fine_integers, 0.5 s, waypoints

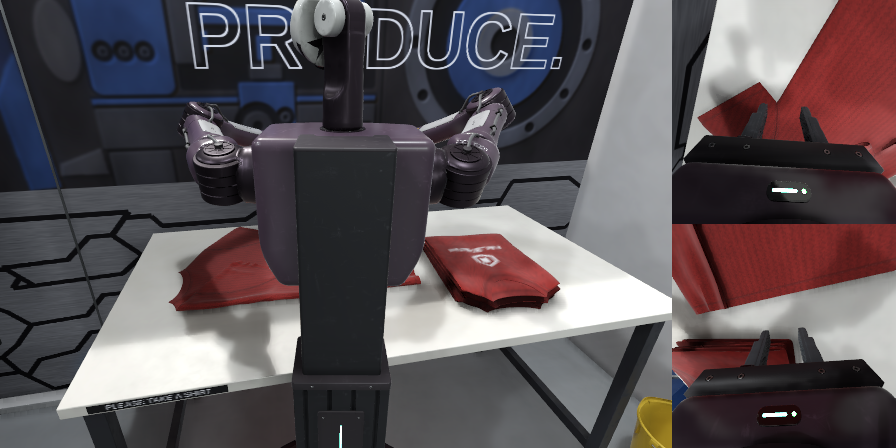R 517 -240 892, -17 0 -99, 98 7 -17, 40. L 588 227 872, 0 0 -100, -80 -60 0, 47. Base. Camera -608 11 1400, 91 0 -41, 0 -100 1
51741,-24035,89154,-20594,-22052,1781,4011,58823,22731,87234,-28069,14014,-42,4678,0,0,0

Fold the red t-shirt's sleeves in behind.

55743,-21037,89154,-20488,-22790,1253,4011,58827,28731,87234,-27172,15737,-9,4378,-56,2,1
